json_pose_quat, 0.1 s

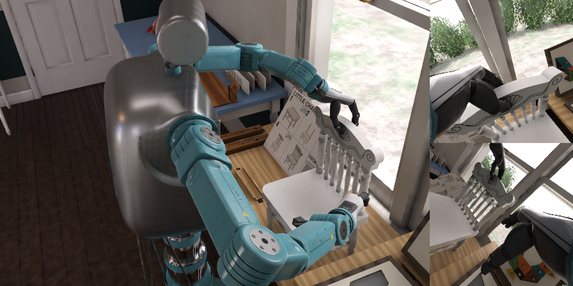R 416 -300 362, 34 25 -91, 73 54 42, 96, tips 15 -12 123, 21 106 124, 4 106 125. L 532 -36 453, 9 -38 -92, -99 -16 -2, 23, tips 15 -27 124, 23 -65 126, 7 -66 124. Base. Camera -70 -994 1216, 16 79 -59, 97 -25 -7
{"right": {"position": [0.416, -0.300, 0.362], "rotation": [0.099, 0.441, 0.871, 0.193], "gripper": 0.096, "thumb": [0.015, -0.012, 0.123], "index": [0.021, 0.106, 0.124], "middle": [0.004, 0.106, 0.125]}, "left": {"position": [0.532, -0.036, 0.453], "rotation": [0.121, 0.745, -0.636, 0.161], "gripper": 0.023, "thumb": [0.015, -0.027, 0.124], "index": [0.023, -0.065, 0.126], "middle": [0.007, -0.066, 0.124]}, "base": [0.000, 0.000, 0.000]}

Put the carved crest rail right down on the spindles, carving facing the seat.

{"right": {"position": [0.416, -0.300, 0.363]}, "left": {"position": [0.532, -0.036, 0.449], "rotation": [0.121, 0.745, -0.636, 0.162], "gripper": 0.008, "thumb": [0.017, -0.042, 0.120], "index": [0.022, -0.058, 0.124], "middle": [0.006, -0.059, 0.123]}}
